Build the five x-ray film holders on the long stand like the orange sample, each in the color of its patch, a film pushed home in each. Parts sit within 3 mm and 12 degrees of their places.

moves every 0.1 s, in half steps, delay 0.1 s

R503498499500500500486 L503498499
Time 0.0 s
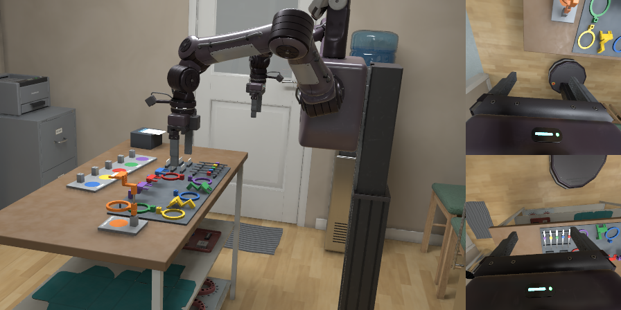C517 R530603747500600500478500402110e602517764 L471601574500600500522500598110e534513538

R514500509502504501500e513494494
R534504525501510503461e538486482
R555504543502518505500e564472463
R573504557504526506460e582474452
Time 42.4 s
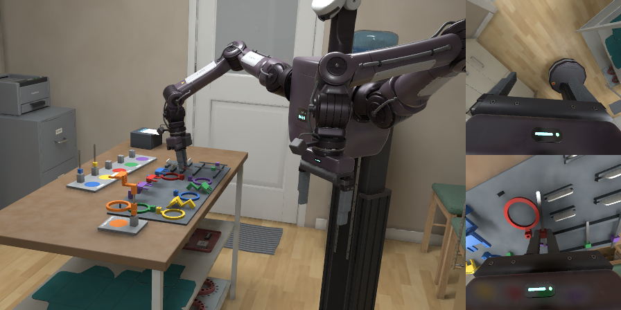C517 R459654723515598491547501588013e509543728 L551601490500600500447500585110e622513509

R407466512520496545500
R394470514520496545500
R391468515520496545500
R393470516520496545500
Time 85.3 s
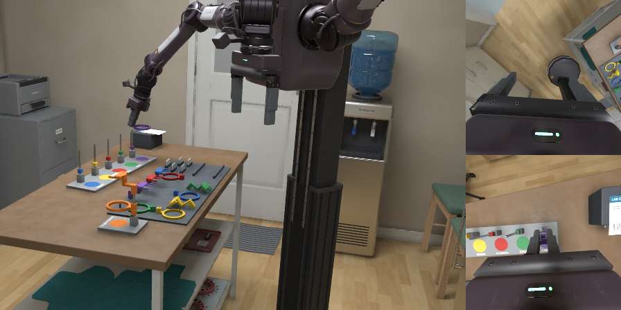C517 R399627776468594512534500594013e470510738 L512554500500600500448500585110e583466518

hold
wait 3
R504508499
R504518499498502499500
R504522499
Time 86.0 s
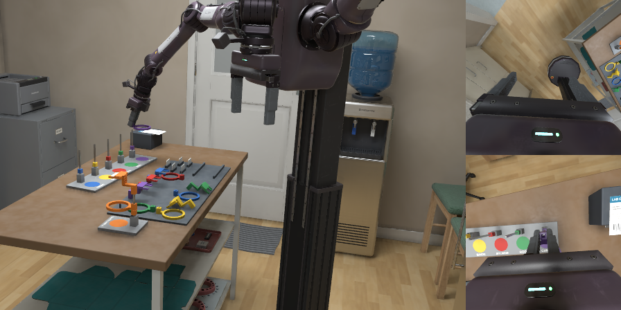C517 R399628776468594512534500594013e470510738 L512554500500600500448500585110e583466518

R504522501
R504532499
R503542499
R503550499
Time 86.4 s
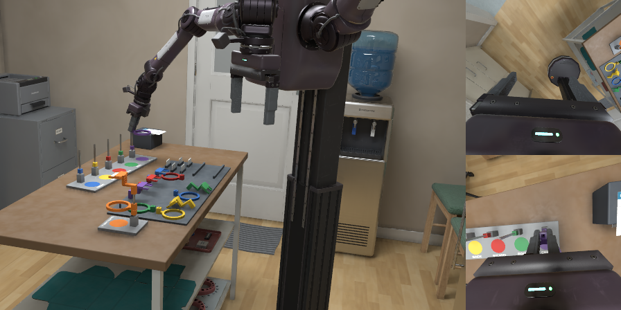C517 R399634776468594511535501594013e468515736 L512554500500600500448500585110e583466518

R502552501
R502546501
R503536499
R503518499
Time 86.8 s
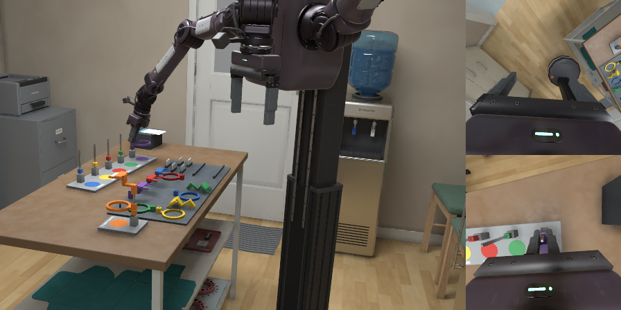C517 R399646776468594511535501594013e464527731 L512554500500600500448500585110e583466518

hold
hold
R503498499
R503498499500500500517
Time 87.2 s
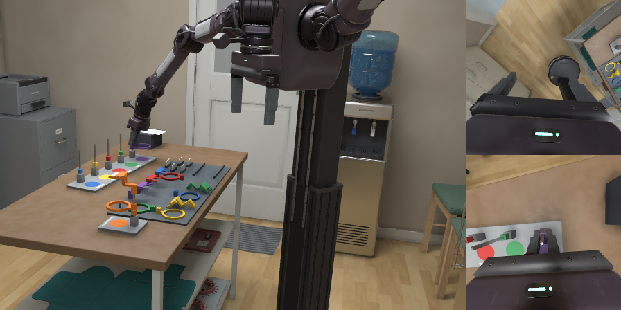C517 R399648776468594511535501594013e464530730 L512554500500600500448500585110e583466518

hold
hold
hold
hold
hold
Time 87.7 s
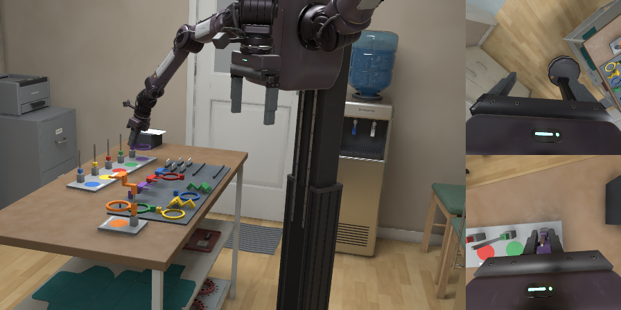C517 R399648776468594511535501594030e464530730 L512554500500600500448500585110e583466518

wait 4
R503496499
hold
hold
hold
R502464501
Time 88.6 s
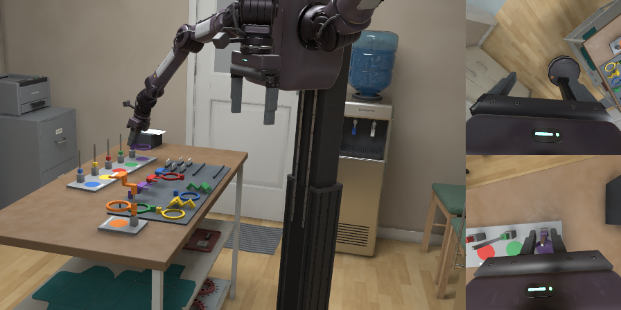C517 R399648776468594511535500594030e464530730 L512554500500600500448500585110e583466518

R503430499
R508406490
R513404469499500497500
R524436432497498490500
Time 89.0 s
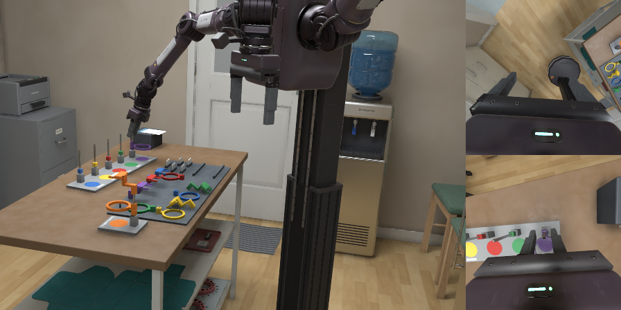C517 R399636775468594511535500594030e467516736 L512554500500600500448500585110e583466518

R531478394495498485500
R533498376495498483500
R535504377495498483500
R535504377493498483500e499510502
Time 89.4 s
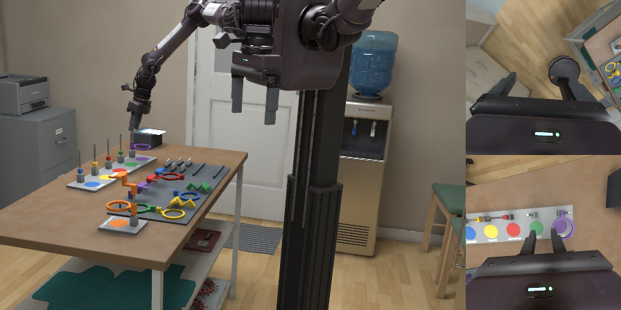C517 R405628754477597509534500594030e473505739 L512554500500600500448500585110e583466518

R537504377493498483500
R537504377495498483500
R538506380495498483500
R537508377493498485500
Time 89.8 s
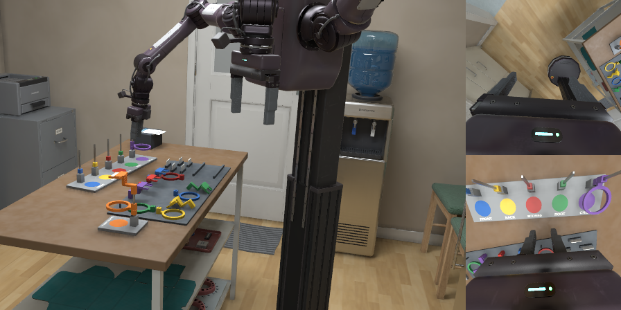C517 R413629727489599505533499595030e472507739 L512554500500600500448500585110e583466518

R536510379495498485500
R534510378495498483500
R536512379495498483500
R536514379495498483500
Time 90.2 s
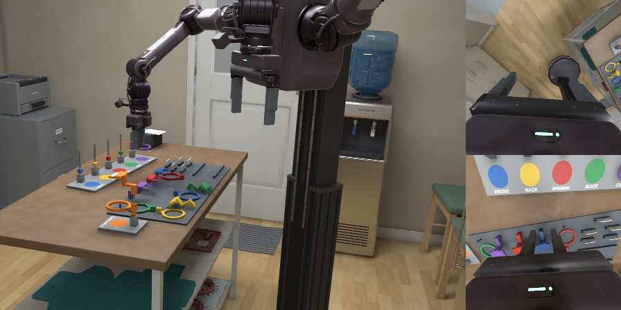C517 R420631700501600500531499595030e465514735 L512554500500600500448500585110e583466518

R535516381493498485500
R535516381493498485500
R535518381495498483500e453548435
R535518381495498483500
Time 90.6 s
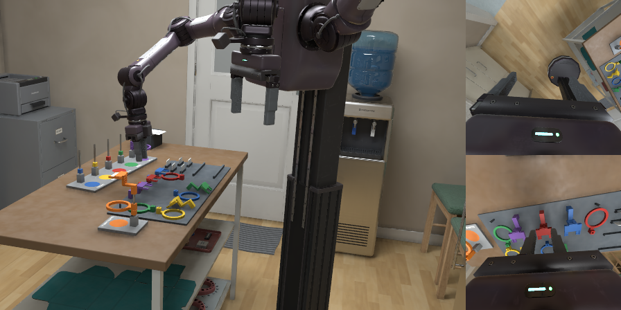C517 R428635673513599496529500596030e456525725 L512554500500600500448500585110e583466518

R533518380495498485500
R535518383495498485500
R533520389495498485500
R530530409496500488500
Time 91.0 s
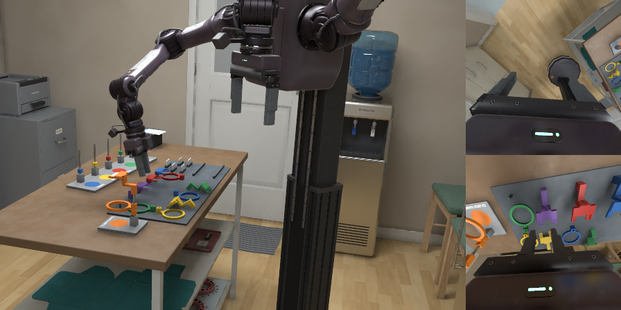C517 R435639646526596493528500596030e448535708 L512554499500600500448500585110e583466518

R526542433497500490500
R519548464
R510544489
R504524501
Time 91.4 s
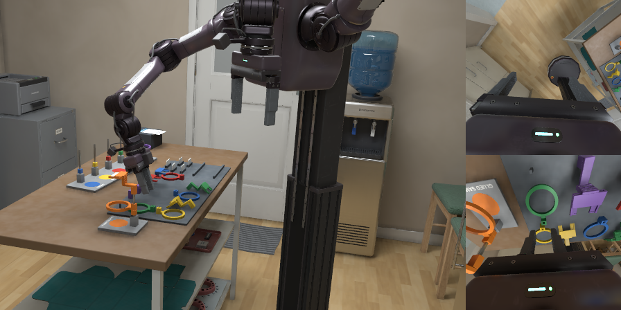C517 R441648630533594491527500596030e446544694 L512554499500600500448500585110e583466518

hold
R499500504
hold
R502502501
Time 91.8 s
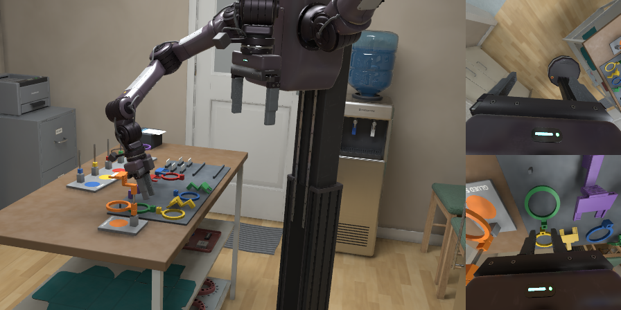C517 R441652630532594491527500596030e446546692 L512554500500600500448500585110e583466518

R508518503
R511534504
R511536504
R512532502
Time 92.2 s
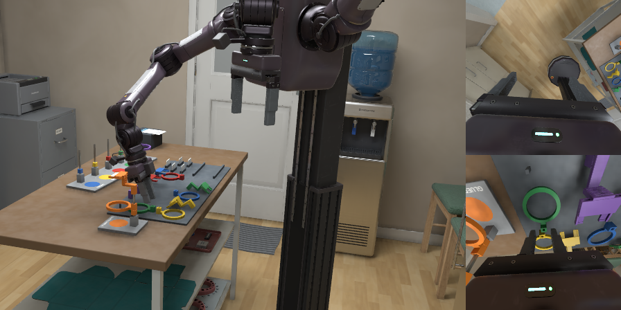C517 R442656630532594491527500596030e447548691 L512554499500600500448500585110e583466518

R511526500
R509522499
R504512499
hold
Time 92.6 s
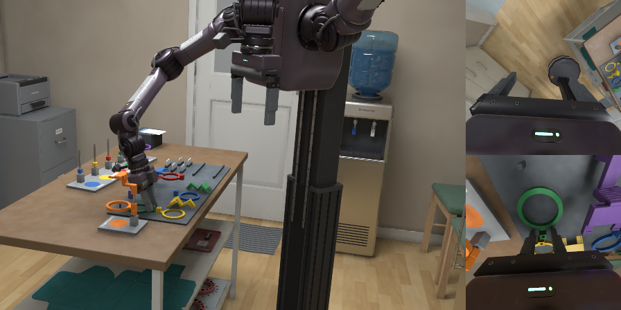C517 R444662630533594491527500596030e448551689 L512554499500600500448500585110e583466518

R501498503
R501498503500498500470
hold
hold
hold
